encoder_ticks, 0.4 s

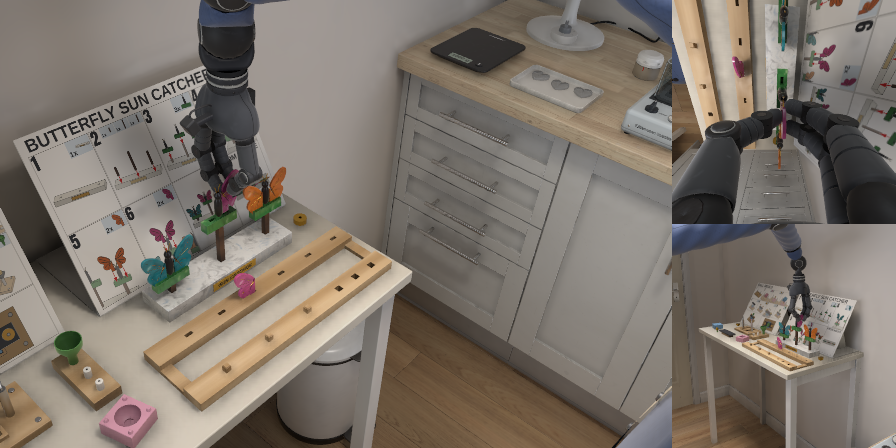R joints 107 3 -113 76 -71 18 147, 866 128 177, 6 1 -100, 96 28 5, 0, tips 0 -12 176, 15 10 178, -15 10 177. Torso joints 735. Base. Camera 10 489 844, 65 -43 -63, -52 -85 6
3262,2079,762,2910,1239,2256,3722,0,0,-12,176,15,10,178,-15,10,177,735,0,0,2048

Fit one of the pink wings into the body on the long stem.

3257,2084,763,2919,1246,2243,3729,0,0,-3,172,15,2,175,-15,3,175,735,0,0,2048
